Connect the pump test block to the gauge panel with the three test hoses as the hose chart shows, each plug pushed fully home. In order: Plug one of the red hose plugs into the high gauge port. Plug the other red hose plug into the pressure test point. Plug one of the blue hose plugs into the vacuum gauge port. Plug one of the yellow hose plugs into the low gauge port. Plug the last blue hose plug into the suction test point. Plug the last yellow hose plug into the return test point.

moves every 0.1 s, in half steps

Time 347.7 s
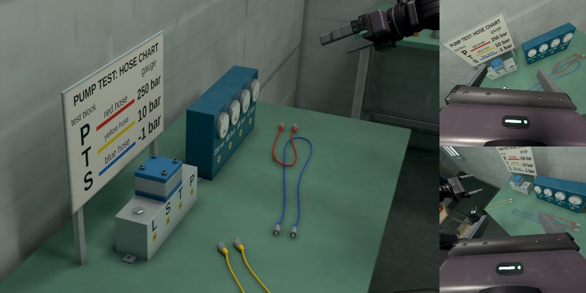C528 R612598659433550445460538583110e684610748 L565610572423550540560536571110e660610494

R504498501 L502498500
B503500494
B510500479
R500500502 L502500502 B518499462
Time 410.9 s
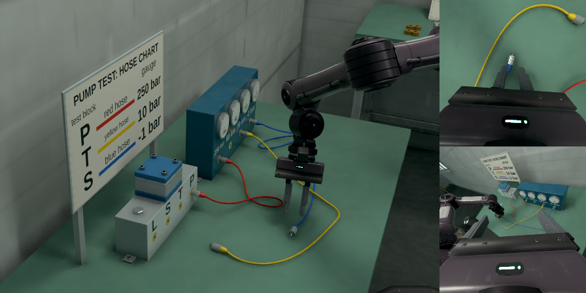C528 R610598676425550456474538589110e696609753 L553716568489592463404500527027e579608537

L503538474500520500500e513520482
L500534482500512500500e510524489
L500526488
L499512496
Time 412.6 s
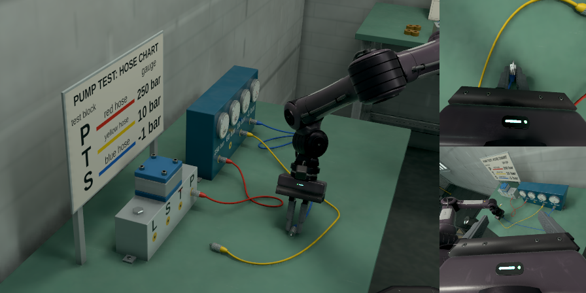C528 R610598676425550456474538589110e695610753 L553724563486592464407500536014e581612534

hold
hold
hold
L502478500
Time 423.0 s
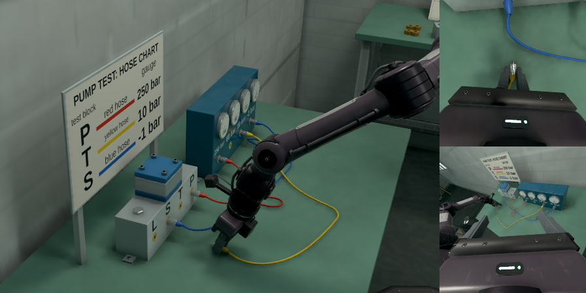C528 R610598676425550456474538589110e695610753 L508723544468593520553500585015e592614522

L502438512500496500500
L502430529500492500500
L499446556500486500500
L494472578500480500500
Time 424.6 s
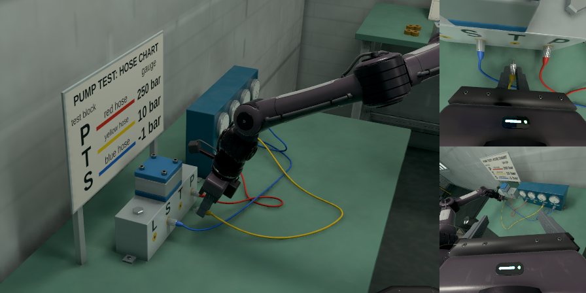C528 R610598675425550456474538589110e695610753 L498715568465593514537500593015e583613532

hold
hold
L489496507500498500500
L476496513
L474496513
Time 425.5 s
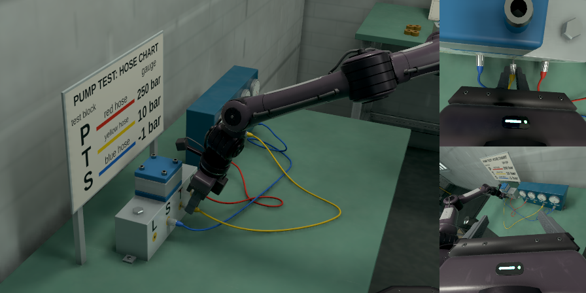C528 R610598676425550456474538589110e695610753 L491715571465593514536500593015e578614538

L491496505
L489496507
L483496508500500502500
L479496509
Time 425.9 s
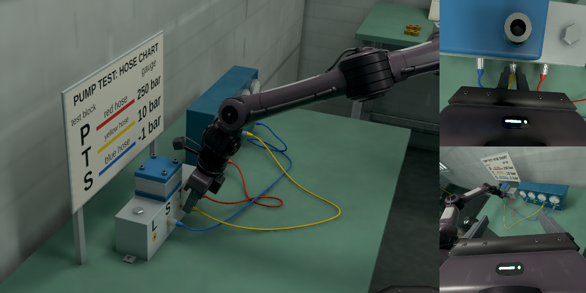C528 R610598675425550456473538589110e695610753 L489715571466593514536500593015e576614541

L476496511
L476498511
L477498509
L483496508
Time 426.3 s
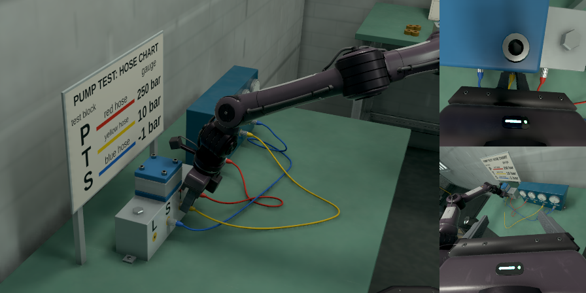C528 R610598676425550456473538589110e695610753 L488715572467593513536500593015e575615544

L485496508
L496496503
L506496501
L508496499
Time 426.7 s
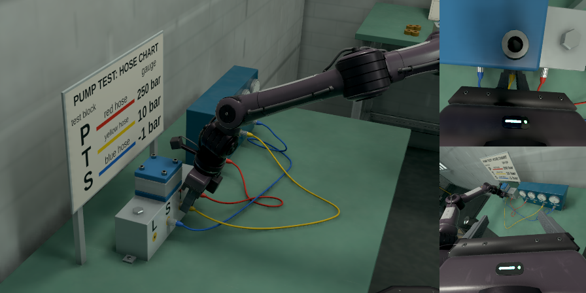C528 R610598676425550456474538589110e695610753 L488715572466593513536500593015e576614542

hold
hold
hold
L504496501
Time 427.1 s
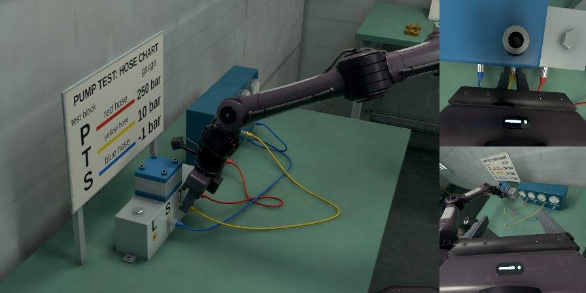C528 R610598676425550456474538589110e695610753 L488715572465593514536500593015e576614541

hold
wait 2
L506496499500500500520
hold
hold
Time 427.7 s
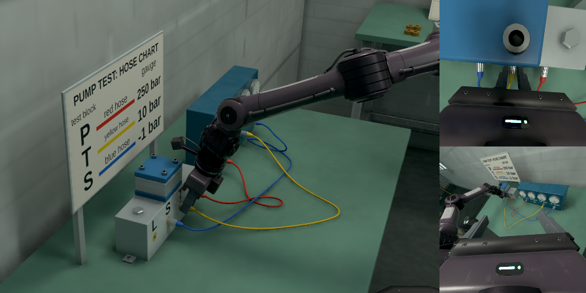C528 R610598676425550456474538589110e695610753 L488715571465593514536500593027e577614541

hold
hold
hold
hold
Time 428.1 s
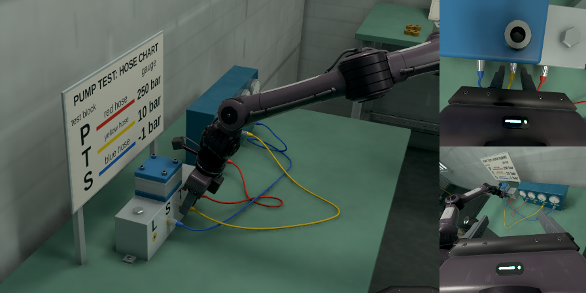C528 R610598675425550456474538589110e695610753 L489715571465593514536500593035e577614540

hold
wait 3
L502496502
hold
hold
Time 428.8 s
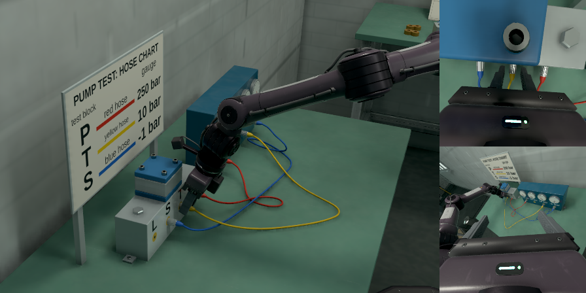C528 R610598676425550456474538589110e695610753 L488714571465593514536500593035e577614541

hold
L515482496
L532464490500500500540
L549444482500500500540
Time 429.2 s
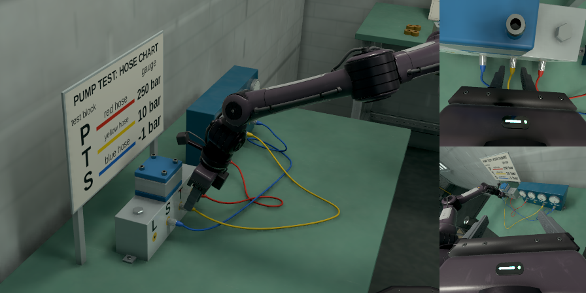C528 R610598676425550456474538589110e695610753 L493710570465593514536500593035e579612536

L564432476500500500540
L576432472500500502540
L583438471500500502540
L587444467502500502540
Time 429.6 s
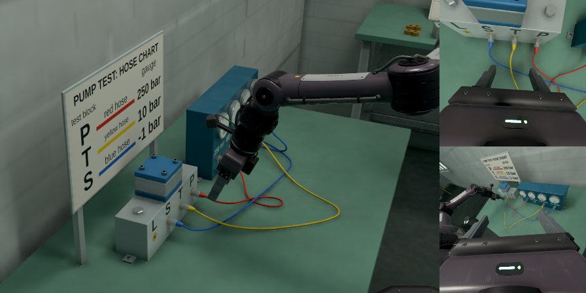C528 R610598675425550456473538589110e695610753 L509695563463592514536501593075e595611520

L587448467502500502537
L581454470
L570460475
L551470483500500500500e549522482
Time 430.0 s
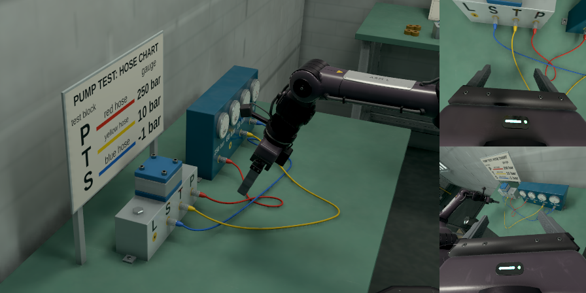C528 R610598675425550456473538589110e695610753 L525686557462591514536501593103e613615510

L534480488e534518488
L517490494
hold
hold
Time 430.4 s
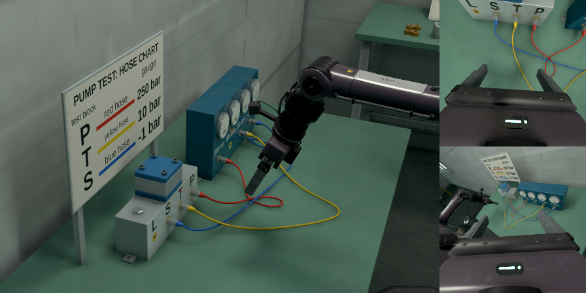C528 R610598676425550456474538589110e695610753 L528684556462591514536500593110e618617508

hold
hold
hold
hold
hold
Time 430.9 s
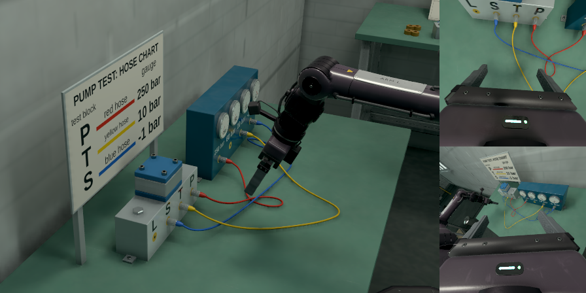C528 R610598675425550456474538589110e695610753 L528684556462591514536500593110e618617508

hold
hold
hold
hold
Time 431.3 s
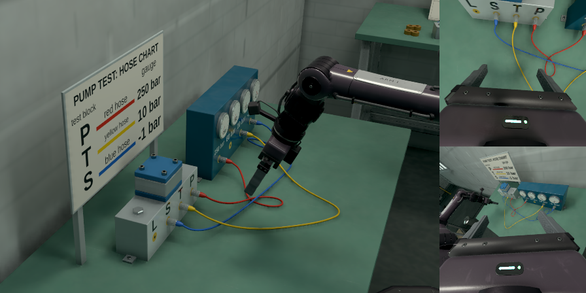C528 R610598676425550456474538589110e695610753 L528684556462591514536500593110e618617508

hold
hold
hold
hold
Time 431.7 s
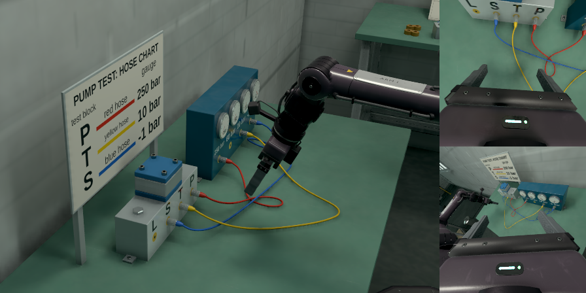C528 R610598676425550456474538589110e695610753 L528684556462591514536500593110e618617508

done
